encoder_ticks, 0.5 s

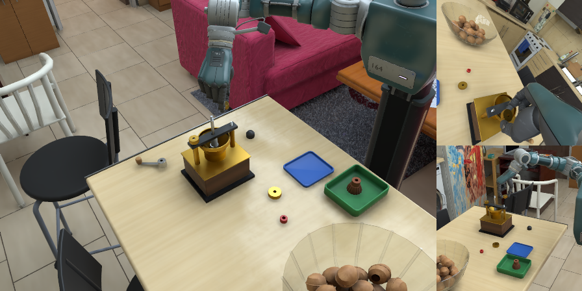R joints 87 67 -68 113 89 -72 11, 512 -199 210, 0 -1 -100, 82 58 -1, 9, tips 15 30 124, 15 64 125, 6 45 63, -10 42 56, -22 42 51. Torso joints 679. Camera 1013 424 796, -45 -59 -67, -76 65 -7
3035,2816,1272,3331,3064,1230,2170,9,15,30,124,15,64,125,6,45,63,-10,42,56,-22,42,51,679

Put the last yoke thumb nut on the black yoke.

3026,2787,1264,3340,3051,1244,2186,0,16,39,121,17,55,123,6,45,63,-11,43,56,-21,42,51,679
